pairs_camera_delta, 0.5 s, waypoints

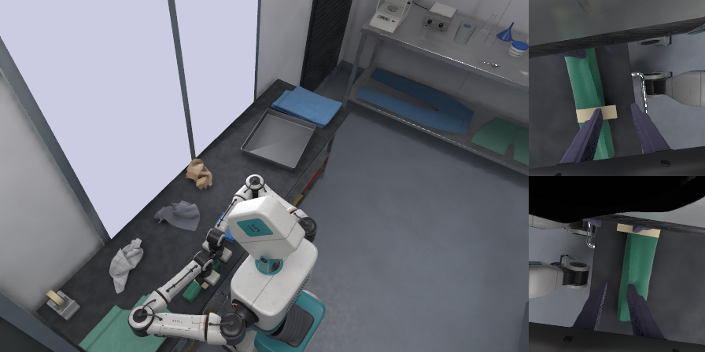R -210 414 1715, -4 63 78, -84 -44 32, 36. L -256 494 1653, -6 62 78, 84 46 -30, 50. Base. Camera 1639, 6 -62 -78

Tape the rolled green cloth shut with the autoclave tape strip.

R: position x=+0 y=-5 z=-6 rotation rx=+0.4 ry=-0.5 rz=+0.4 grip=+7 | L: position x=-2 y=-6 z=-12 rotation rx=-0.2 ry=+0.2 rz=-0.1 | base forward=+0 left=+0 turn_left=+0.0
